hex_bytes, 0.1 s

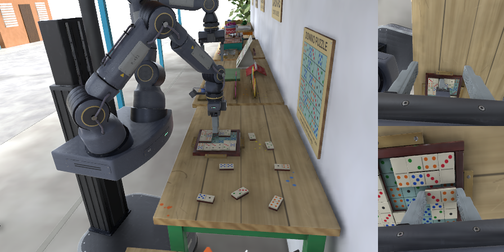R 73 474 1028, 0 100 0, 17 0 99, 46. L 88 237 1236, 0 100 0, 99 0 -17, 70. Base. Camera 518, -3 41 91, 100 8 0

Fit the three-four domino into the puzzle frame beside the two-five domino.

804803818800800800AAC8008008008008008005C7800800800
